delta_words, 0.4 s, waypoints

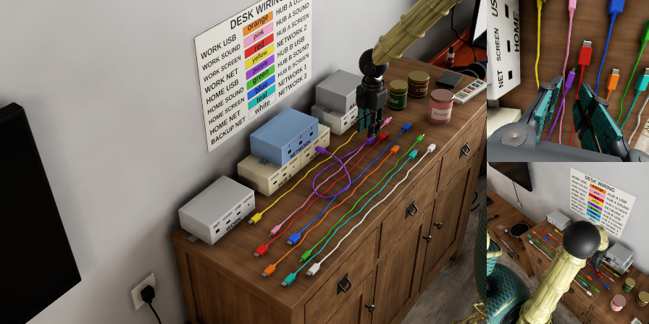R 329 1144 1606, 0 100 0, 65 0 -76, 28. Camera 1211, -4 62 79, 100 6 0

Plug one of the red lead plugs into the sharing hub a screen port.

R left 6 down 44 cw 1 close 1
